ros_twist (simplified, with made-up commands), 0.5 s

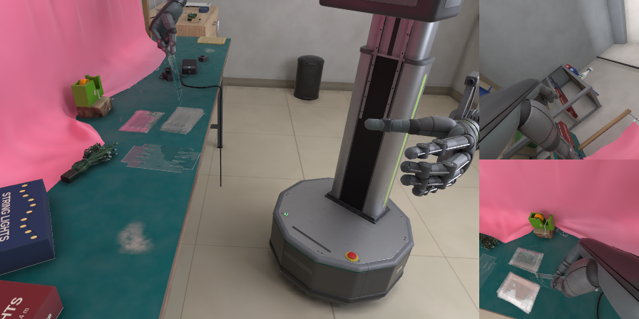R 494 -496 928, 14 60 -79, 57 -70 -43, 0, tips 18 46 149, 20 62 150, 8 53 77, -12 51 68, -26 49 62. L 638 341 990, 77 -64 2, -64 -76 -11, 114, tips 18 13 147, 25 -124 148, 5 -124 149, -15 -125 145, -33 -123 122. Camera 1132 518 1232, -59 -61 -52, -73 68 3

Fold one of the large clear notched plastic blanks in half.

right_twist: {linear: {x: -0.001, y: 0.000, z: 0.000}, angular: {x: 0.00, y: 0.00, z: 0.00}}
right_gripper: {position: 0.000}
right_thumb: {thumb_x: 0.000, thumb_y: 0.000, thumb_z: 0.000}
right_index: {index_x: 0.000, index_y: 0.000, index_z: 0.000}
right_middle: {middle_x: 0.000, middle_y: 0.000, middle_z: 0.000}
right_ring: {ring_x: 0.000, ring_y: 0.000, ring_z: 0.000}
right_little: {little_x: 0.000, little_y: 0.000, little_z: 0.000}
left_twist: {linear: {x: 0.000, y: 0.000, z: 0.000}, angular: {x: 0.00, y: 0.00, z: 0.00}}
left_gripper: {position: 0.114}
left_thumb: {thumb_x: 0.000, thumb_y: 0.000, thumb_z: 0.000}
left_index: {index_x: 0.000, index_y: 0.000, index_z: 0.000}
left_middle: {middle_x: 0.000, middle_y: 0.000, middle_z: 0.000}
left_ring: {ring_x: 0.000, ring_y: 0.000, ring_z: 0.000}
left_little: {little_x: 0.000, little_y: 0.000, little_z: 0.000}
